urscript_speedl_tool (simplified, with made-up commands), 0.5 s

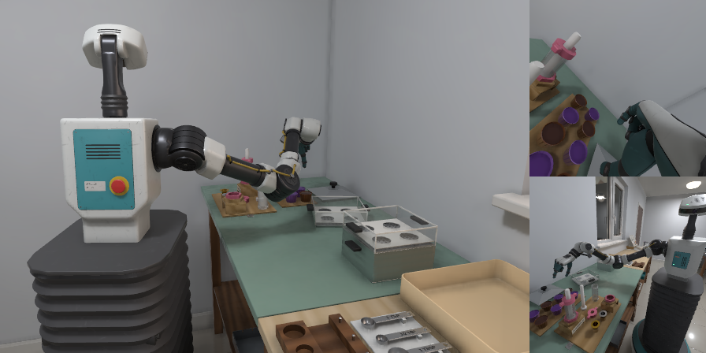R 147 343 1611, 12 92 36, -30 -31 90, 45, tips 15 5 124, 15 88 126, 6 44 75, -10 41 66, -21 39 60. Base. Camera 521, 0 25 97, 100 1 0

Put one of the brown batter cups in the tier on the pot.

speedl(in_tool([0.000, 0.000, 0.000, 0.00, 0.00, 0.00]), a=5)
rq_move(135)
set_thumb([0.000, 0.000, 0.000])
set_index([0.000, 0.000, 0.000])
set_middle([0.000, 0.000, 0.000])
set_ring([0.000, 0.000, 0.000])
set_little([0.000, 0.000, 0.000])
set_base([0.145, -0.009, 0.243])
